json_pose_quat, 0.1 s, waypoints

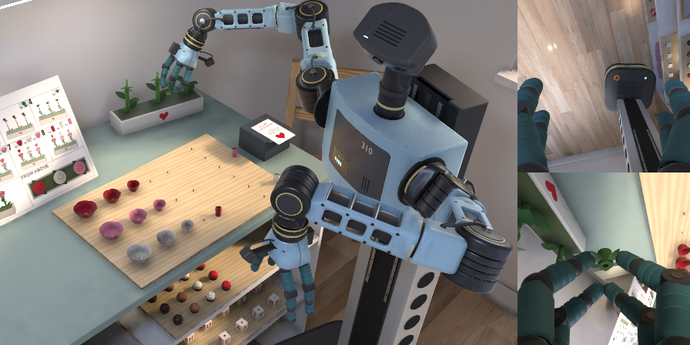R 271 -688 990, 50 -4 -86, 12 99 3, 18, tips 19 -15 131, 19 19 131, -19 7 131, -19 -7 131. L 447 233 1110, 0 0 -100, 0 -100 0, 112, tips 19 66 131, 19 -66 131, -19 -66 131, -19 66 131. Base. Camera 960 917 2012, -43 -67 -61, -87 49 8
{"right": {"position": [0.271, -0.688, 0.990], "rotation": [0.260, 0.062, 0.964, -0.003], "gripper": 0.018, "thumb": [0.019, -0.015, 0.131], "index": [0.019, 0.019, 0.131], "middle": [-0.019, 0.007, 0.131], "ring": [-0.019, -0.007, 0.131]}, "left": {"position": [0.447, 0.233, 1.110], "rotation": [0.000, -1.000, 0.000, 0.001], "gripper": 0.112, "thumb": [0.019, 0.066, 0.131], "index": [0.019, -0.066, 0.131], "middle": [-0.019, -0.066, 0.131], "ring": [-0.019, 0.066, 0.131]}, "base": [0.000, 0.000, 0.000]}

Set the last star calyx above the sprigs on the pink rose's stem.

{"right": {"position": [0.213, -0.758, 1.012], "rotation": [0.258, 0.163, 0.952, -0.028], "gripper": 0.004, "thumb": [0.019, -0.014, 0.131], "index": [0.019, 0.017, 0.130], "middle": [-0.019, 0.006, 0.131], "ring": [-0.019, -0.007, 0.130]}}
